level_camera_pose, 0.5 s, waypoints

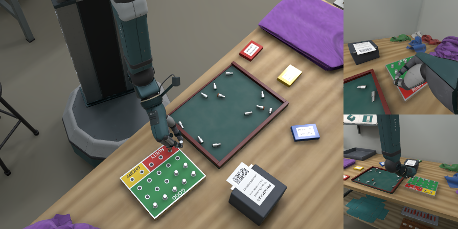R 9 1060 575, 57 81 -12, -18 -1 -98, 1, tips 14 35 124, 17 56 126, 7 45 63. Camera 1133, -1 84 54, 100 1 0
R502765394557581488482499402001t500500500i500500500m500500500

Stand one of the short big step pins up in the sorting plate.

R473770376552582475461498408000t501511497i501489496
